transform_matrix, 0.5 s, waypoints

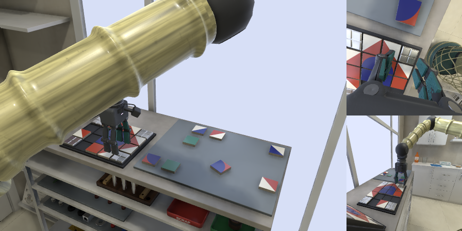R 679 -295 62, 0 0 -100, -96 29 0, 57. Camera -93 -598 630, 86 13 -50, 15 -99 1
matrix: -0.294 -0.956 0.005 0.679 -0.956 0.294 0.000 -0.295 -0.002 -0.005 -1.000 0.062; gripper: 0.057

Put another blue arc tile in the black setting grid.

matrix: -0.279 -0.960 -0.002 0.669 -0.960 0.279 -0.003 -0.405 0.003 0.001 -1.000 0.058
